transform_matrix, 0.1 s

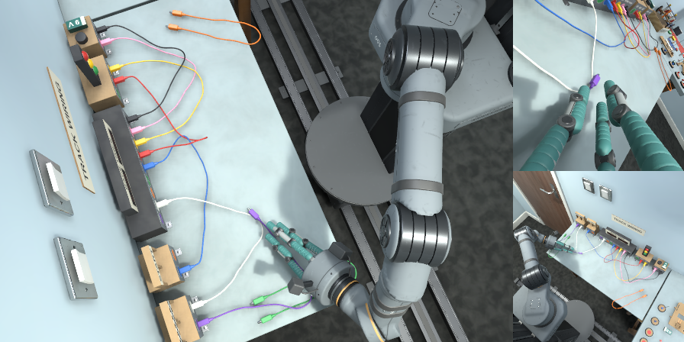R 484 235 54, 35 -81 -47, 19 -44 88, 26. Base. Camera 575 348 1078, -10 -25 -96, -93 37 0
matrix: 0.918 0.188 0.348 0.484 0.396 -0.436 -0.808 0.235 0.000 0.880 -0.475 0.054; gripper: 0.026
base: 0.000 0.000 0.000

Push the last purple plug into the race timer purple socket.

matrix: 0.918 0.188 0.349 0.490 0.396 -0.436 -0.808 0.222 0.000 0.880 -0.475 0.051
